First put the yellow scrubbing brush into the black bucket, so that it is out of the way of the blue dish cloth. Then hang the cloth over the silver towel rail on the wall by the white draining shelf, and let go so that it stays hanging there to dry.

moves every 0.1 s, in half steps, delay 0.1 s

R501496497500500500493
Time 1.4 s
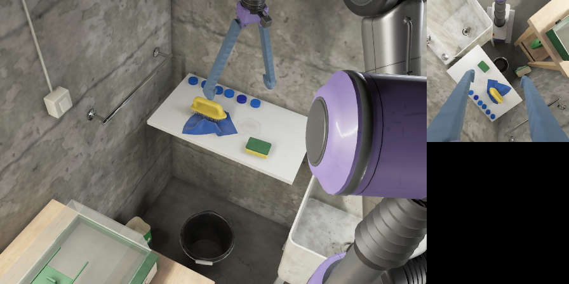C548 R540714503500600500405500467190e581567411

R498502505502496499500
R492510518502492499484
R483520533504484498500
R478528550506476498480
R474534558508472499500
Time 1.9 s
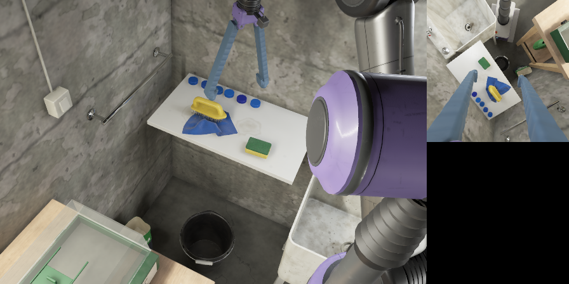C548 R537717509501600502409501459163e579570414

R472538564510470498480
R471540566512468497500
R469540567512468497480
R472540568513468499500
R472540568513468499480
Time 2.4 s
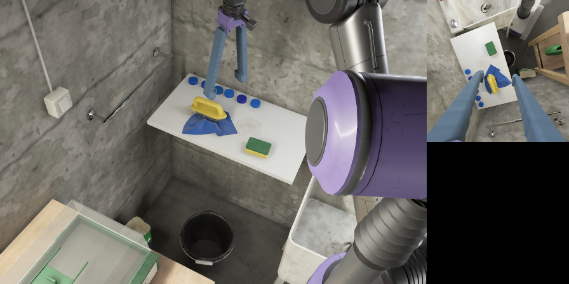C548 R529729527502600509425508435116e571580426

R472544568513466499500
R470550569512468497484
R472560568510470498500
R474568563511474500495
R482570551509480501500
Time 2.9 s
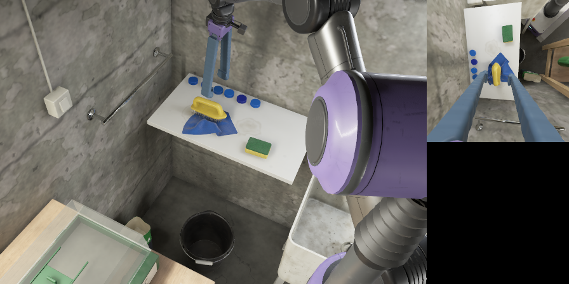C548 R521744546501599517448514416082e565594438

R488566538509486501500
R493556525507492501500
R496540512
R502520504
hold
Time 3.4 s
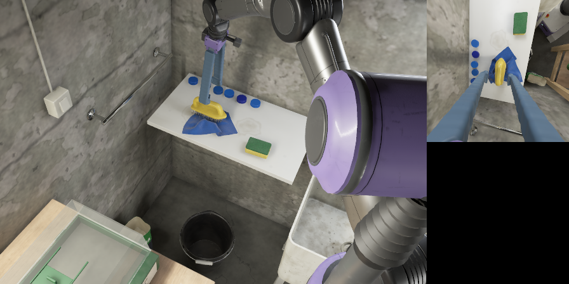C548 R519760554499598520455518412081e561605446

R501496497
R501496497
hold
hold
hold
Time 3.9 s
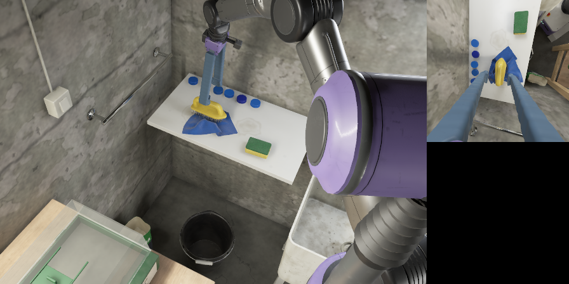C548 R519761554499598521455518412081e561605446

R501492497
R501492497
hold
hold
hold
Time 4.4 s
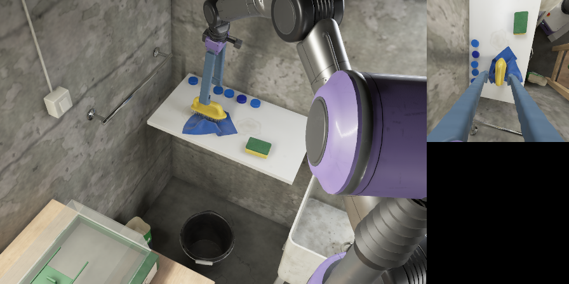C548 R519760554499598521455518412081e561605446

R500510500500500500495
R500526504500500500489
R498542510
R496550510500498500493
R496554510
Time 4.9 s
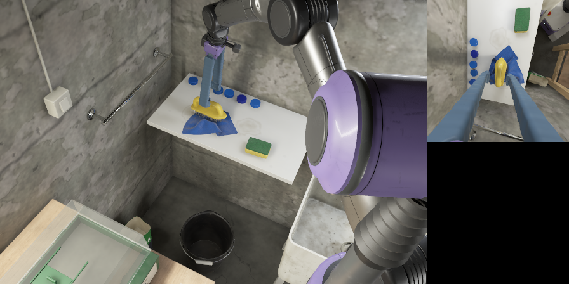C548 R518769556499598520456518412063e560611450

R496550510502500499497
R499538507
R499524503
R501508502
R500500500
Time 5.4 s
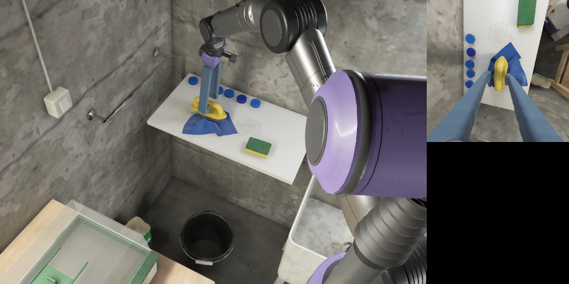C548 R518779558500598521456518412060e558617453

hold
R501496497501500502460
R501496497501500502460
R501496497500500500460
R499496498500500500460
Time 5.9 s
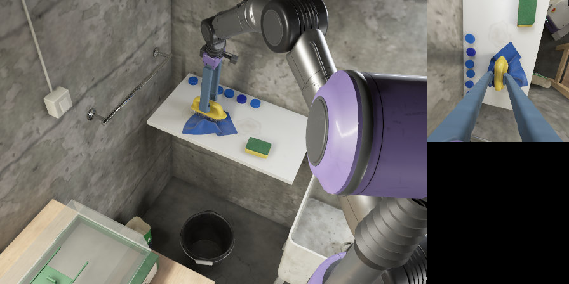C548 R518779558499598521456518412029e558617453

R500496500500500500490
R502494499500500500490
R501496497500500500490
hold
hold
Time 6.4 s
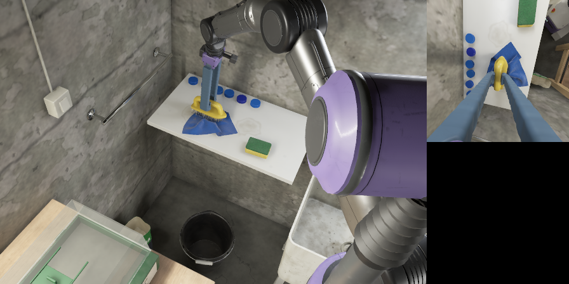C548 R517779558499598521456518412025e558617454

hold
hold
hold
R498476496
R500452494
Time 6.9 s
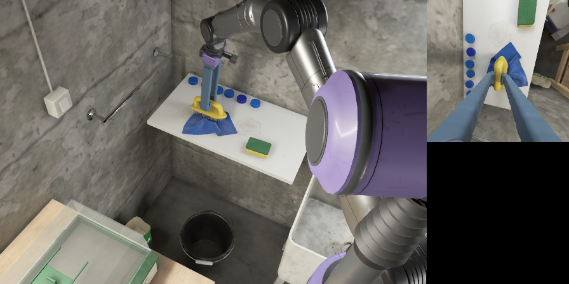C548 R517779558499598521456518412025e558617454

R498424484
R495410472500502500500
R491414447500508500500
R490434420497514499500
R489460401497520499500
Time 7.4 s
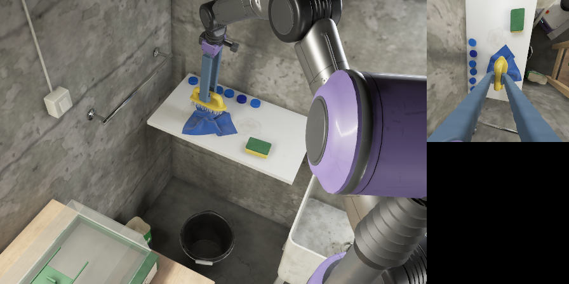C548 R516758547500598522451519415025e559600441

R488482392497522499500
R489494390497522499500
R489496390496522500500
R489496390496522500500
R491496389496524500500
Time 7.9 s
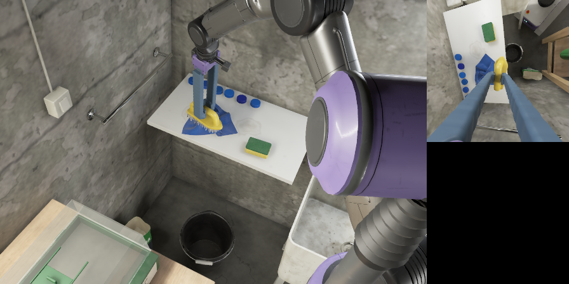C548 R513756520503597522436519426025e556588427

R490500387496524500500
R491506389496522500500
R492526397496520500500
R495548409496518500500
R500574433496514500500
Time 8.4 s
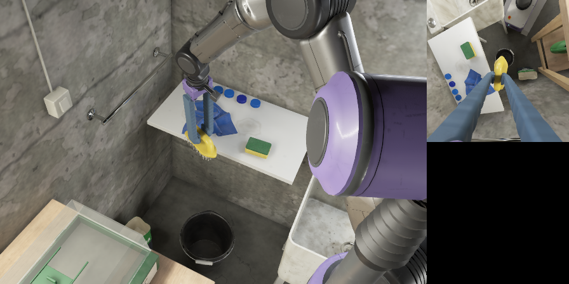C548 R510761491508598521422519441025e551580413

R506592456497510499500
R509602481498506501500
R508606494
R510604502
R510606504
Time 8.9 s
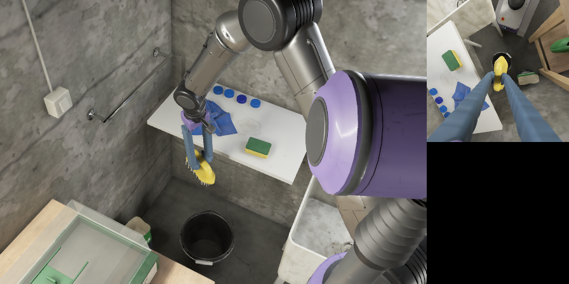C548 R512788484510598518418518446025e541591420

R510604504
R512604504
R510604504
R509604505
R509604505
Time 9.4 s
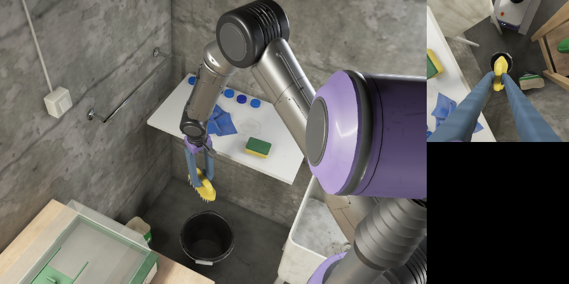C548 R515819485510598518418518446025e532613433

R510604504
R509604507
R510600509
R511600511
R511602515
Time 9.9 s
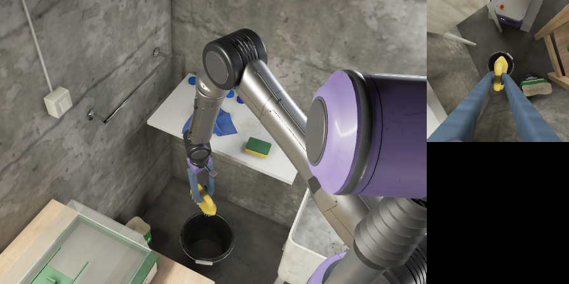C548 R518849487510598518418518446025e526638445

R511604517
R510602520
R510600524
R512600528
R512598534
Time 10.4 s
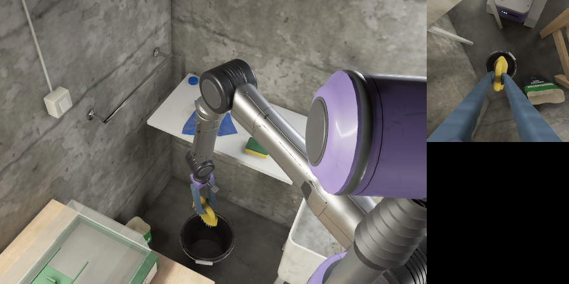C548 R521879491510598518418518446025e525667453

R513596536
R513598536
R511600537
R508600536
R507600532
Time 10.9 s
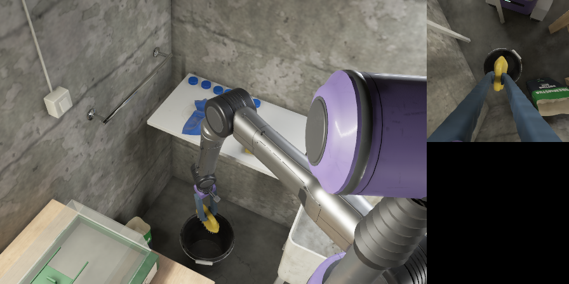C548 R526907499510598517418518446025e530696458

R504594526
R501588519
R497566514
R496542510
R497516508
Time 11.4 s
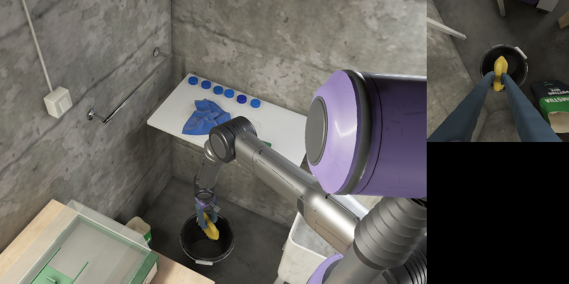C548 R527931503510598518418518446025e535723457

hold
hold
hold
hold
R499500498
R499508498e500512500
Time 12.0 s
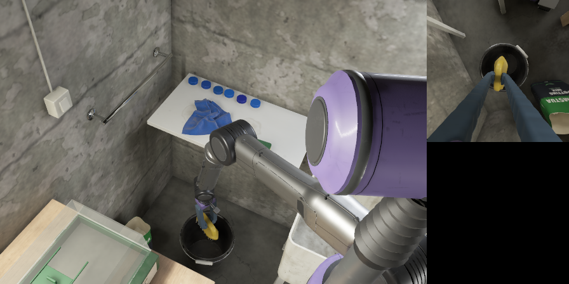C548 R527932504509598519418518446025e536726456

R500516500e501522502
R502524499e501528502
R500530500e500536500
R501540497e502546499
R500546500e503552497
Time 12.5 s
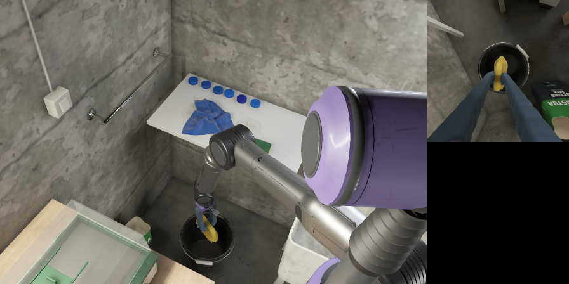C548 R527939503509598519418518446025e536733456

R500538500e502544499
R500536500e500540500
R500534500e500540500
R500534500e500538500
R498532501e500538500
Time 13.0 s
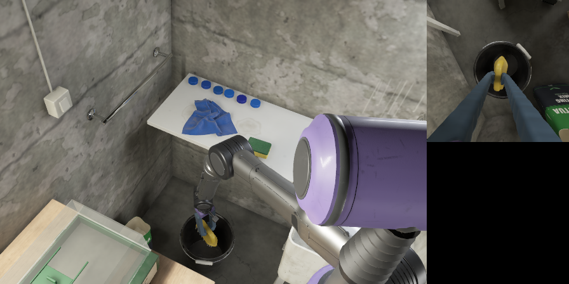C548 R527951503510598519418518446025e536745456

R501534497e500538500
R500536500e500542500
R500536500e500540500
R500534500e501538502
R500536500e501540502
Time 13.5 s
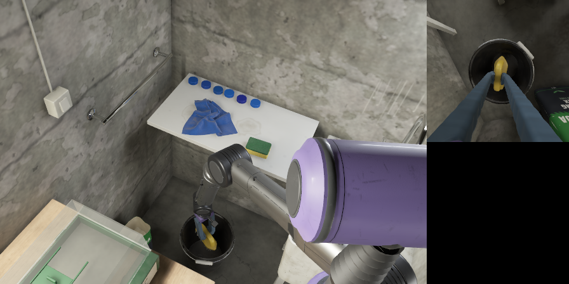C548 R527962503510598519418518446025e536756456

R502540499e500544500
R500540500e500546500
R500540500e500544500
R499540498e500546500
R500540500e500544500
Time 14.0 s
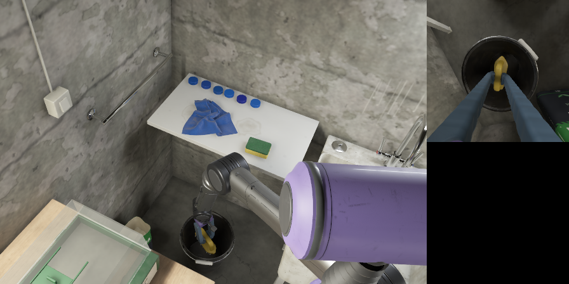C548 R527974503510598519418518446025e536768456

R500538500e500544500
R500538500e500542500
R500538500e500544500
R500538500e500542500
R500536500e500540500
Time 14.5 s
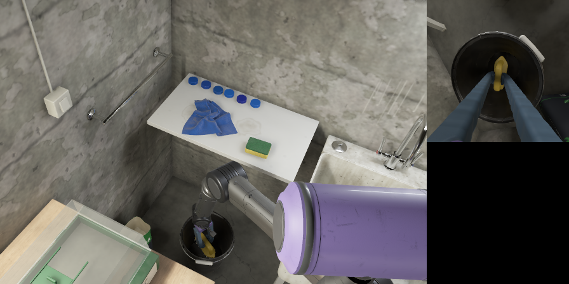C548 R527986503510598519418518446025e536780456

R500534500e500540500
R500532500e500538500
R499532498e500536500
R500534500e500538500
R500532500e501536502
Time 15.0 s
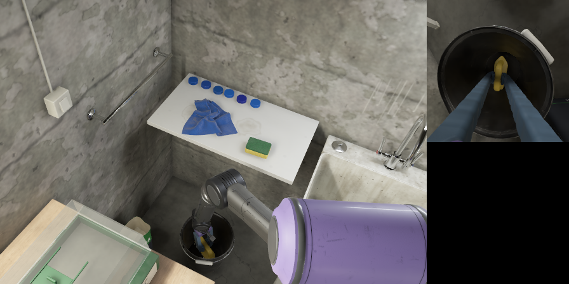C548 R527996503509598519418518446025e536790456

R500524500e499528503
R500514500e499518503
R499506498
hold
R500496500
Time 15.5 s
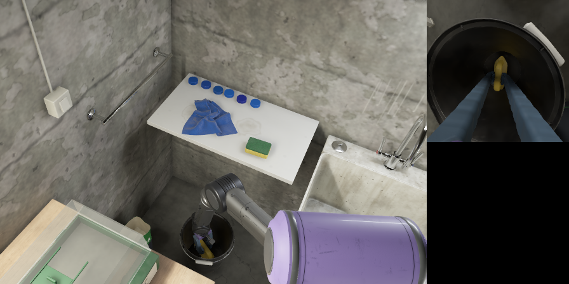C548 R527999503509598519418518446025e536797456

hold
hold
hold
R500498500
R500504500
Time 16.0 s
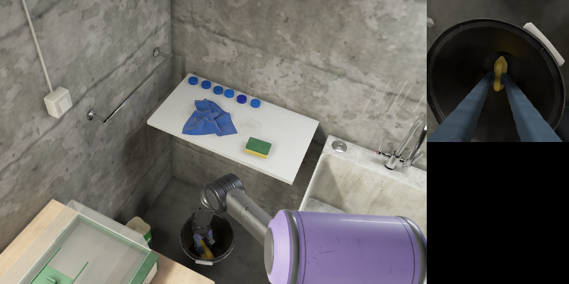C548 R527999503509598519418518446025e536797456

R500508500
R500508500
R500506500
R500508500
R500508500
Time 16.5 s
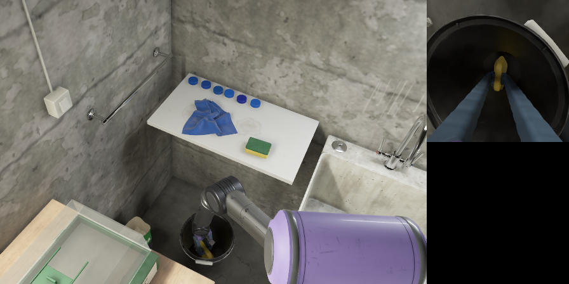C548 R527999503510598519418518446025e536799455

R500508500
R499506503
R500508500
R501496497
hold
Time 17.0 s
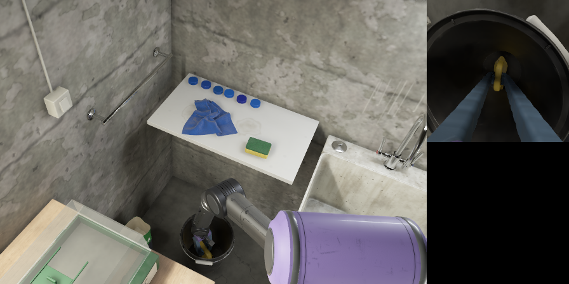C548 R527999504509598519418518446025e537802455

R502496499
hold
hold
hold
R500496500500500500536
hold
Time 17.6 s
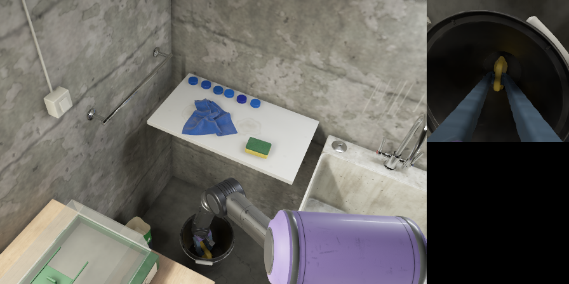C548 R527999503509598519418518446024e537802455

hold
hold
R500494500
R500478500
R499456498
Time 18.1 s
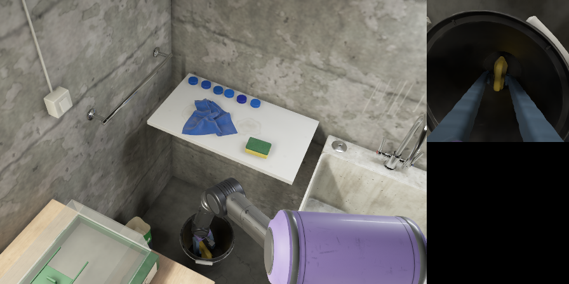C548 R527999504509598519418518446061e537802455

R499428498
R501408497
R503394497
R505390496
R507388495
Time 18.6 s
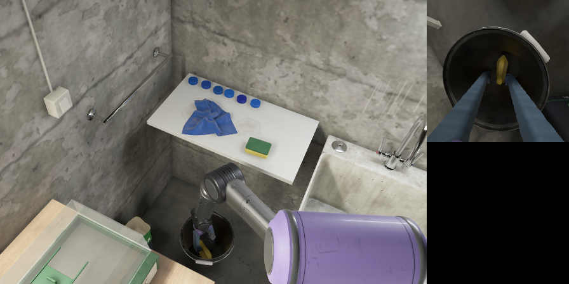C548 R526988504509598520418518446061e534781459

R506386493
R504388490
R503388486
R501390482
R499392481
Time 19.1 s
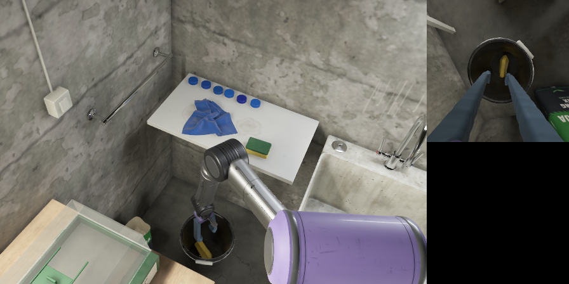C548 R526958503508598520418518446061e532750460

R498392479
R496394476
R494394470
R491392469
R491394469
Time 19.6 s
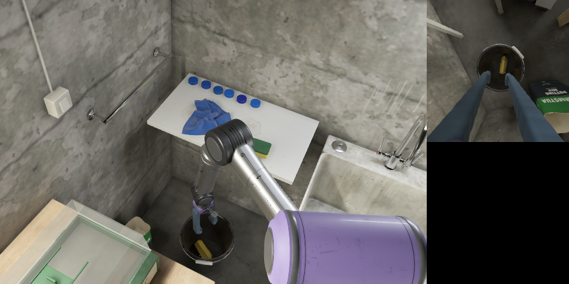C548 R524929498509598520418518446061e532722454

R491396469
R492396471497504499500
R493394473497506499500
R493394477497506499500
R492394482498508501500
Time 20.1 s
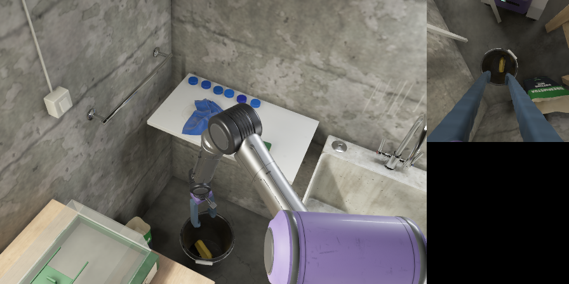C548 R521900491509598519417518448061e533695443

R496394484498512501500
R495392487496514502500
R495392489496514502500
R497392493496516502500
R497392497498518501500
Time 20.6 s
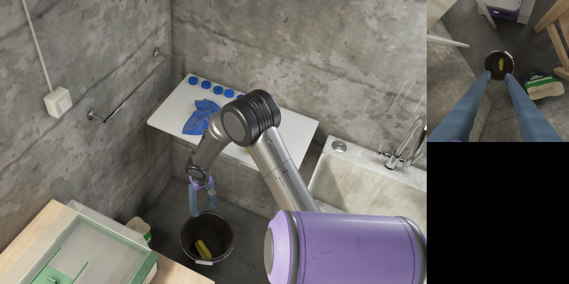C548 R519871487509598518411516456061e541671430

R497390499498520501500
R500390500497522503500
R501390502497524503497
R502390504497524503500
R502390506499526503500
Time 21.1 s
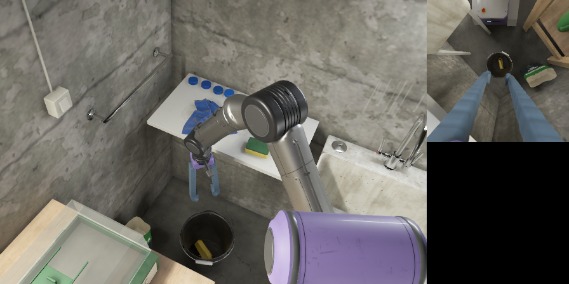C548 R518842487508599515404512474058e551653418

R504390509499528503500
R504392509497530503496
R505394511498532505500
R507394512498534505497
R508394514498534505500
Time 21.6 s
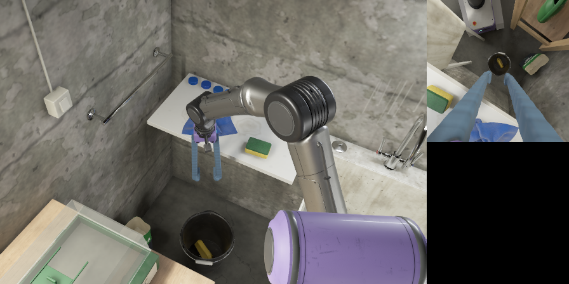C548 R519812490507599511400507501054e562642408

R509400516498534505497
R510406518498536505500
R511406521500536504497
R520414542500534504500
R529426559497530503500
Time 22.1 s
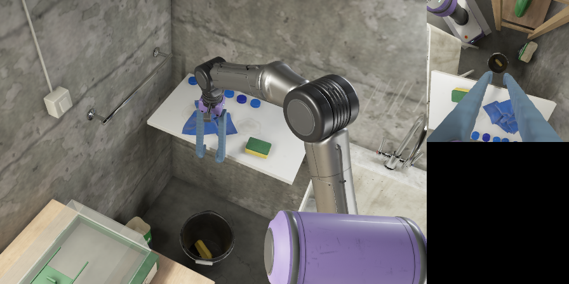C548 R521785494504600508406502533045e571636403

R539456579499520503500
R545484592500510500500
R548500595
R549510597
R547518593
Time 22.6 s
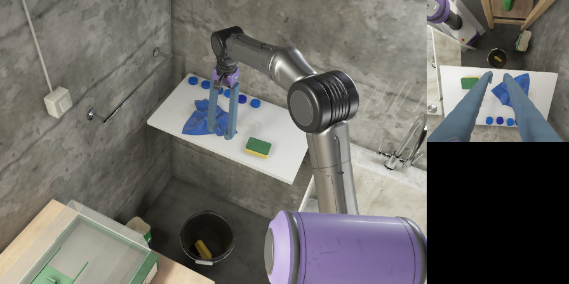C548 R531775516503600505412500548045e574642417

R545526587
R535544568
R526554548
R515546526
R508534514
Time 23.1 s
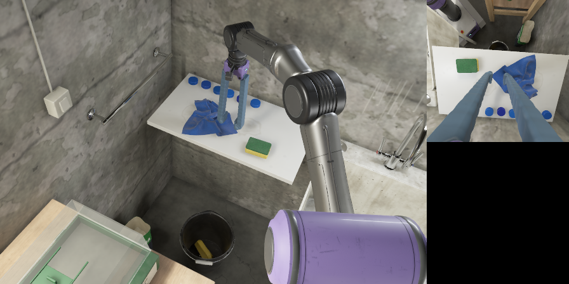C548 R541785537503600504412501548045e576655433

R502516504
hold
hold
hold
R501498497
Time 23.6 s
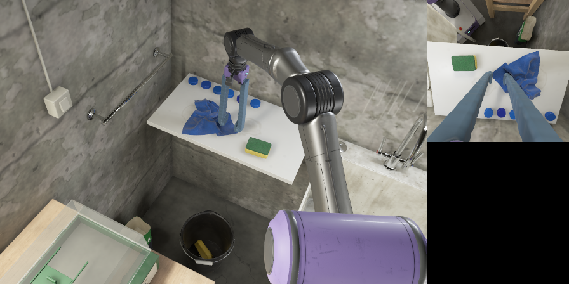C548 R542790539504600506412500548045e576656435

R498502496
R497506497
R497508497
R499508498
R499508498
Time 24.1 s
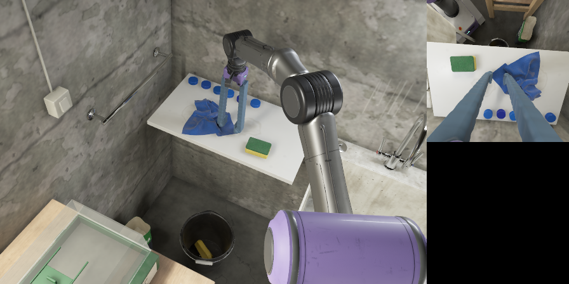C548 R542792538504600506412500548045e575656435

R501508497
R501508497
R502508499
R500508500
R501496497
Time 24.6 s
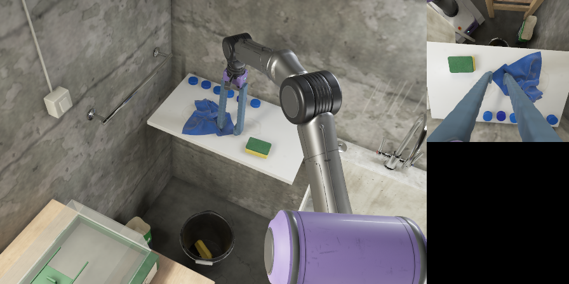C548 R542795538504600506412500548045e575657436

hold
hold
hold
R500498500
hold
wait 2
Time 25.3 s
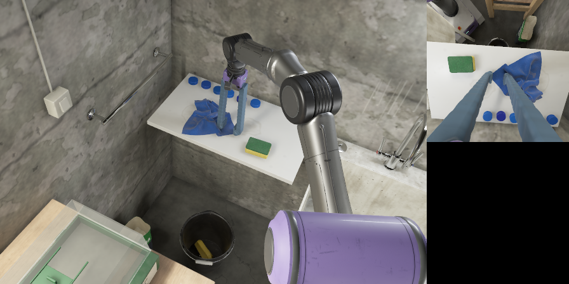C548 R542795538503600506412500548045e575657436

R501502497500500500490
R501502497500500500490
R502502499500500500490
R502502499500500500490
R501502497500500500490
R501502497499500498490
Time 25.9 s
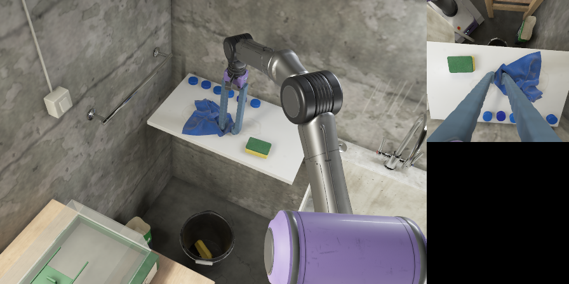C548 R542795538503600506412499548026e576657435

R501502497499500498490
R500502500500500500492
R501502497500500500493
hold
R501502497501500497495
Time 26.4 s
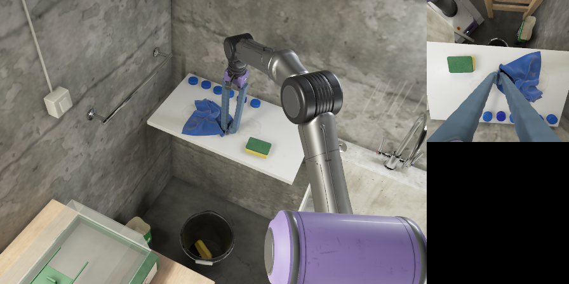C548 R542795538502600506412499548004e576657436

hold
hold
hold
R497484497502500504500
R490462496504500509500
